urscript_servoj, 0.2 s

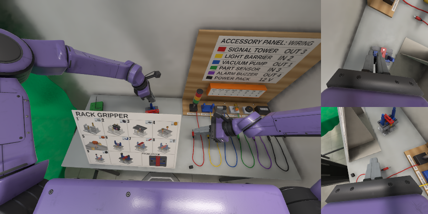R joints 151 46 -6 140 -150 17 -144, 342 -161 987, 15 69 -71, 98 -21 0, 0. L joints 122 18 36 96 132 38 -51, 524 57 981, 7 -34 -94, -98 -20 0, 12. Torso joints 835. Base. Head 1 58. Camera 119 2 1537, 54 1 -84, 3 -100 0
servoj([2.6302, 0.7975, -0.1086, 2.4375, -2.6220, 0.3000, -2.5199]) # right
rq_move(255) # right
servoj([2.1261, 0.3128, 0.6304, 1.6817, 2.3059, 0.6689, -0.8902]) # left
rq_move(222) # left
set_torso([0.835])
set_base([0.000, 0.000, 0.0000])
set_head([0.0261, 1.0044])

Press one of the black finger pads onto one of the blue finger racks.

servoj([2.6292, 0.7969, -0.1082, 2.4362, -2.6218, 0.3003, -2.5196]) # right
rq_move(254) # right
servoj([2.1685, 0.3482, 0.5891, 1.7530, 2.3099, 0.6292, -0.8504]) # left
rq_move(255) # left
set_base([0.000, 0.000, -0.0001])
